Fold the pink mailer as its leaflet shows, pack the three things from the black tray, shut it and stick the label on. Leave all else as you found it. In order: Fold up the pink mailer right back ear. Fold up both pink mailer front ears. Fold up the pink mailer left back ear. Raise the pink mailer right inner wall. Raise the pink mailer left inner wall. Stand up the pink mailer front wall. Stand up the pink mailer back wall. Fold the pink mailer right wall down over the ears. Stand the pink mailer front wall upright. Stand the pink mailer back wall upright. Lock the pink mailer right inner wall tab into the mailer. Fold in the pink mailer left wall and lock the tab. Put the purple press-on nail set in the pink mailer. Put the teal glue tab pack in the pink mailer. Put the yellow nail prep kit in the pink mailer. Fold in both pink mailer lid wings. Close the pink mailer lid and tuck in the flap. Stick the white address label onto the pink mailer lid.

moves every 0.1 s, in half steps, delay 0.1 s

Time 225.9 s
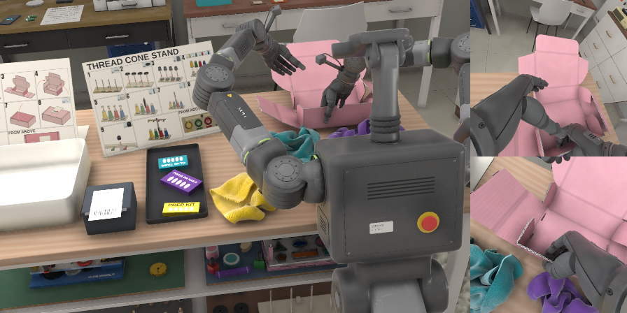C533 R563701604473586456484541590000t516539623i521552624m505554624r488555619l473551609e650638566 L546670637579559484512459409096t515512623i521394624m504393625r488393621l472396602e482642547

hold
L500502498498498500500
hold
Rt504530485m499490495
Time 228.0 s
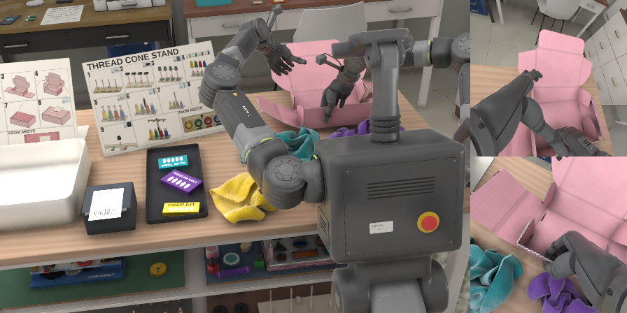C533 R563701604473586456484541590000t516539623i521552624m503554624r488555619l473551609e651638566 L547671638580557484516453413096t515536606i521370607m504369608r487369604l470377586e486642550

R500512498
R500512498 L502502498l500499499
hold
hold
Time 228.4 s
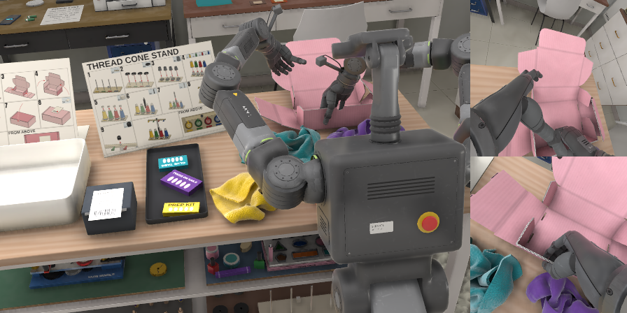C533 R563702604473586457484540590000t516539623i521552624m503554624r488555619l473551609e651638566 L547671638580557484516453413096t515536606i521370607m504369608r487369604l469375583e486643550

hold
R503508496
R503512496
R502516498
R502516498
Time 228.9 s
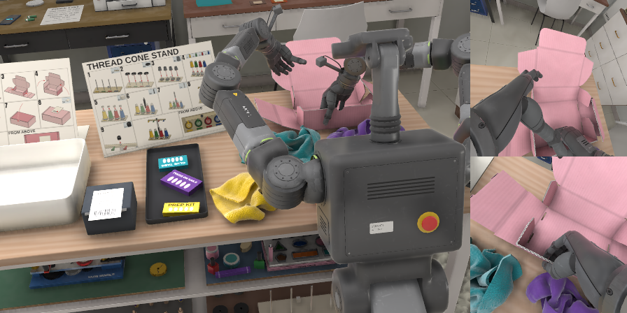C533 R563702604473586457484540590000t516539623i521552624m503555624r488555619l473551609e651638566 L547671638580557484516453413096t515536606i521370607m504369608r487369604l469375583e486643550

hold
Rt503530485i499482491m502489494
hold
hold
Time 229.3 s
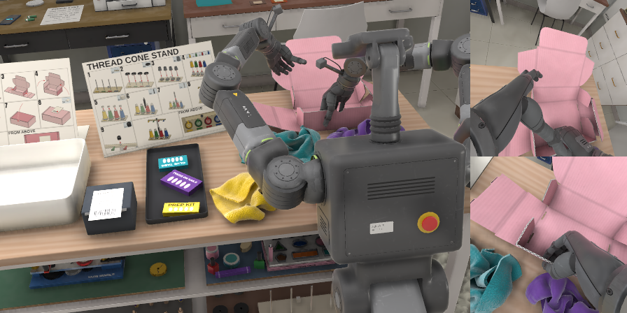C533 R563704604473586457484539590000t516538623i520552624m503555624r488555619l473551609e651639566 L547671638580557484516453413096t515536606i521370607m504369608r487369604l469375583e486643550

hold
R500510498
R500514498
R503516496
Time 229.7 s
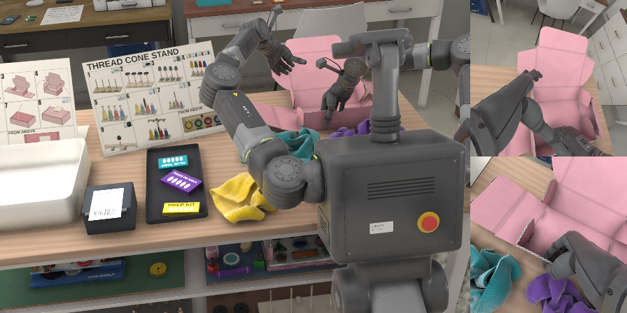C533 R563704604473586457484540590000t515539623i519552624m505555624r488555619l473551609e651639567 L547671638580557484516453413096t515536606i521370607m504369608r487369604l469375583e486643550

R503518496
hold
hold
R503518496 L506508503502502500500t500497503i500503503m500504503r500503503l501503503
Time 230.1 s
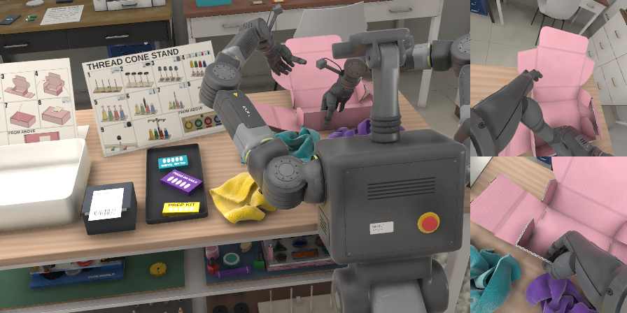C533 R563704604472586458484539591000t515538623i519552624m505554624r488555619l473551609e651639567 L547671638580557484516453413096t515536606i521370607m504369608r487369604l469375583e486643550

L511514506502506500500i500502502m500502501r500506506l502505506
L515518507502508500500t500489508i500507504m500504502r500506505
L515518507502508498500t500497503i500505504m500504504l501502502
L511528506502506500500t500498502i500505504m500504504r500505503l501504504
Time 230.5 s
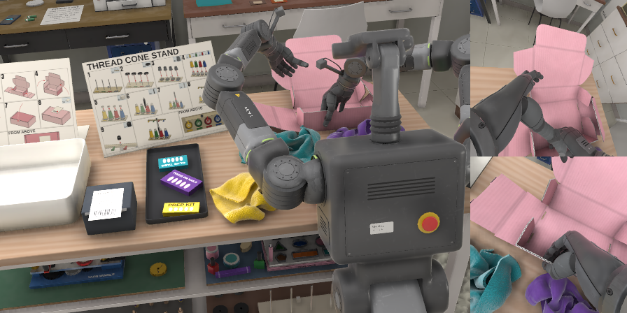C533 R563704604472586458484539591000t515538623i519551624m505554624r488555619l473551609e651639567 L549673639580557481512454412096t515530611i521375610m504373610r488375610l471379589e488645551

L510536504502504500500t500501501m500504504r500504503
L508542499t500499502i500503503m500504503e501508504
L505542495500502500500t500497502
L502534488t500496502i500501500m500501500
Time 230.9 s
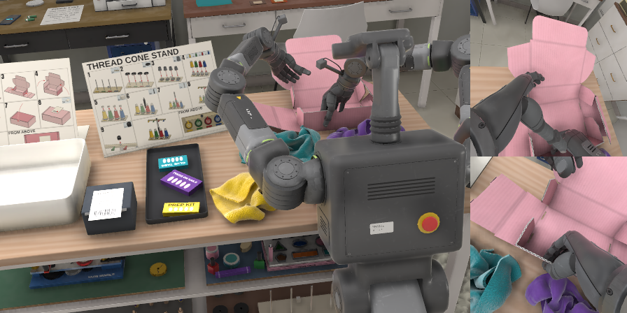C533 R563704604472586458484539591000t515538623i519551624m505554624r488555619l473551609e651639567 L551680640579557480510455411096t515529613i521378614m504378615r488379613l472383592e489648553

Rt505534481m500491496 L501524482t500492504i500505502m500504501
L502518478t500501499i500501500m500501500
L502514476t500501500i500501501
R503518496 L505508472506500501500t500495502i500503502m500501501
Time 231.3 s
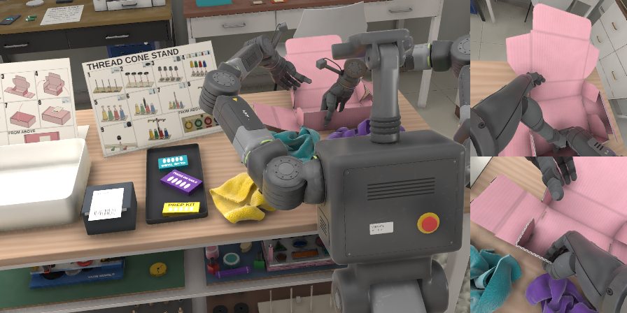C533 R563704604472586458484539591000t515538622i519551624m504554624r488555619l473551609e651640567 L552685636579557479509455411096t515525615i521382615m504381616r488379613l472383592e485649552

L506502466512500502500t500499500i500499499m500499500
L509502461516500501500t500501499i500498499
L509504459518500501500m500499500
L507508459516500501500t500503499r498502501
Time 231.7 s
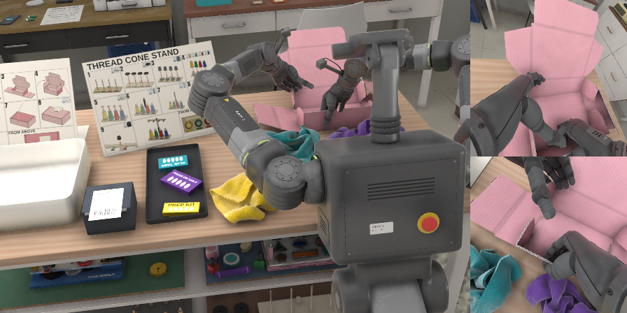C533 R563704604472586458484539591000t515538622i519551624m504554624r488555619l473551609e651640567 L553685630579560485510463408096t515525615i521381615m504380616r489377612l472383592e479646547

L507512461516500503500r497503502e472478471
L507516461518500503500e479474470
L506520463520500501500
L506526465520500501500r496504502
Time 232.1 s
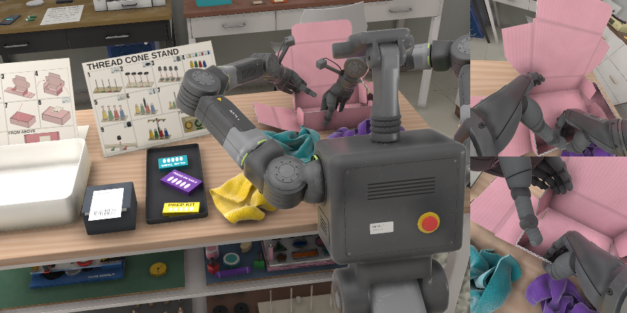C533 R563704604472586458484539591000t515538622i519551624m504554623r488555619l473551609e651639567 L554686623577563493510477403096t515527615i521380615m504380616r489378612l472383592e473642541

Rt505533482 L505528468520498501500r496504502
R503518496 L506526475518498503500
L505524483512500500500r495503502
L502522490510500502500r495503502e507484495
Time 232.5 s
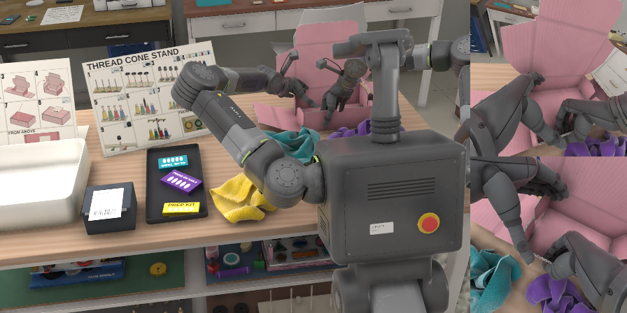C533 R563704604472586458484539591000t515538622i519551624m504554623r488555619l473551609e651640567 L554690618576565503511492401096t515527615i521380615m504380616r489379612l471382592e472635536

L499522492508498501500e499496496
L504524489508498501500r495503502e496504499
L510528488512500500500r494502502l501501501
L512532488516500499500
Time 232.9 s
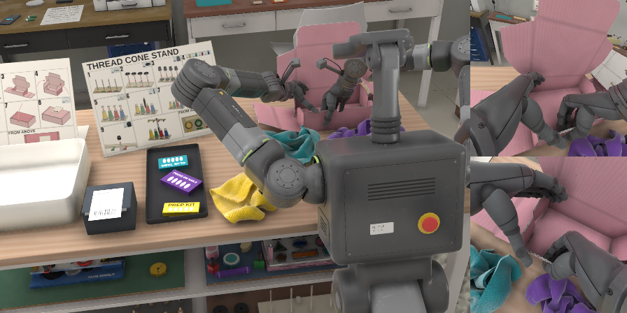C533 R563704604472586458484539590000t515538622i519551624m504554623r488555619l473551609e651640567 L555692617575565508510501401096t515527615i521380615m504380616r489379613l471382591e472633535

L503526496514498498500
L500518502
Lr494504502
hold
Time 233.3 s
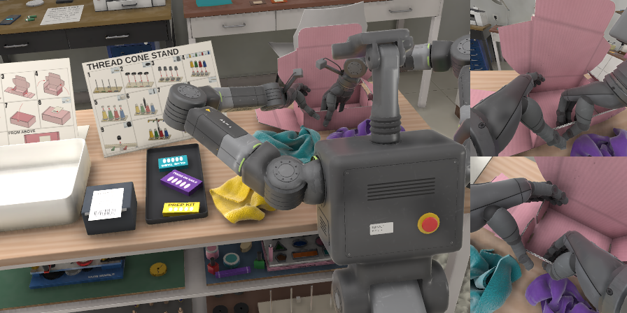C533 R563704604472586458484539590000t515538622i519551624m504554623r488555619l473551609e651640567 L555694616575565515510511401096t515527615i521380615m504380616r488379613l471382592e464649535

Ll501501501
Lr494503501
Lt500497502i500503503m500503502r497504502l501503503
Lt500495502i500502501m500501500r499503502
